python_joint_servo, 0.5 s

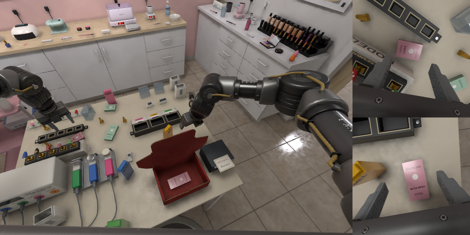R joints 80 14 -101 87 -61 -21 -50, 582 -56 134, 29 16 -95, 49 -87 0, 83. L joints 92 51 -124 66 -57 8 -28, 563 562 135, 7 7 -99, 69 -73 0, 63. Torso joints 889. Base. Camera 128 3 739, 63 1 -78, 2 -100 0
right.servo_j([1.403, 0.237, -1.767, 1.511, -1.072, -0.375, -0.873])
right.gripper.move(0.083)
left.servo_j([1.601, 0.891, -2.169, 1.152, -0.996, 0.147, -0.482])
left.gripper.move(0.063)
torso.move(0.889)
base.move(0.000, 0.000, 0.000)

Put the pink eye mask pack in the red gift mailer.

right.servo_j([1.363, 0.223, -1.786, 1.447, -1.020, -0.380, -0.930])
left.servo_j([1.536, 0.867, -2.164, 1.094, -0.948, 0.153, -0.485])
left.gripper.move(0.088)
